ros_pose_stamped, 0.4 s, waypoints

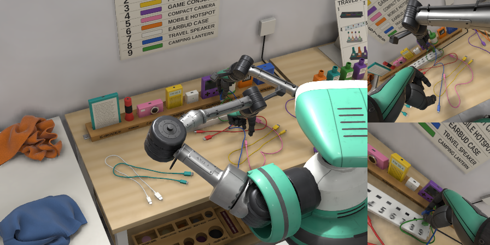R 719 -29 100, 0 0 -100, 100 -1 0, 0, tips 15 37 124, 16 56 126, 6 45 63, -10 42 56, -22 42 51. L 447 24 171, -12 -14 -98, -99 0 12, 13, tips 15 -27 125, 15 -67 126, 6 -43 74, -10 -40 66, -21 -39 59. Base. Camera -589 734 1324, 67 -31 -67, -41 -91 1
right_pose: {position: {x: 0.7188, y: -0.0292, z: 0.0995}, orientation: {x: -0.709, y: -0.705, z: 0.001, w: 0.002}}
right_gripper: {position: 0.0000}
right_thumb: {thumb_x: 0.0147, thumb_y: 0.0373, thumb_z: 0.1242}
right_index: {index_x: 0.0159, index_y: 0.0562, index_z: 0.1259}
right_middle: {middle_x: 0.0065, middle_y: 0.0453, middle_z: 0.0631}
right_ring: {ring_x: -0.0097, ring_y: 0.0420, ring_z: 0.0562}
right_little: {little_x: -0.0218, little_y: 0.0416, little_z: 0.0511}
left_pose: {position: {x: 0.4474, y: 0.0243, z: 0.1710}, orientation: {x: 0.708, y: -0.700, z: 0.007, w: 0.093}}
left_gripper: {position: 0.0134}
left_thumb: {thumb_x: 0.0153, thumb_y: -0.0268, thumb_z: 0.1249}
left_index: {index_x: 0.0150, index_y: -0.0670, index_z: 0.1258}
left_middle: {middle_x: 0.0062, middle_y: -0.0433, middle_z: 0.0741}
left_ring: {ring_x: -0.0100, ring_y: -0.0400, ring_z: 0.0659}
left_little: {little_x: -0.0212, little_y: -0.0390, little_z: 0.0594}
base: {forward: 0.0000, left: 0.0000, turn_left: 0.000}

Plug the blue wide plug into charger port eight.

right_pose: {position: {x: 0.7093, y: -0.0323, z: 0.0876}, orientation: {x: -0.709, y: -0.705, z: -0.001, w: 0.001}}
right_thumb: {thumb_x: 0.0160, thumb_y: 0.0479, thumb_z: 0.1207}
right_index: {index_x: 0.0178, index_y: 0.0449, index_z: 0.1221}
right_middle: {middle_x: 0.0065, middle_y: 0.0449, middle_z: 0.0631}
right_ring: {ring_x: -0.0106, ring_y: 0.0418, ring_z: 0.0559}
right_little: {little_x: -0.0214, little_y: 0.0417, little_z: 0.0510}
left_pose: {position: {x: 0.4407, y: 0.0186, z: 0.1751}, orientation: {x: 0.704, y: -0.710, z: 0.000, w: 0.001}}
left_gripper: {position: 0.0137}
left_thumb: {thumb_x: 0.0155, thumb_y: -0.0268, thumb_z: 0.1249}
left_index: {index_x: 0.0150, index_y: -0.0662, index_z: 0.1257}
left_middle: {middle_x: 0.0057, middle_y: -0.0438, middle_z: 0.0735}
left_ring: {ring_x: -0.0101, ring_y: -0.0401, ring_z: 0.0659}
left_little: {little_x: -0.0209, little_y: -0.0389, little_z: 0.0595}
base: {forward: 0.0001, left: -0.0002, turn_left: 0.000}
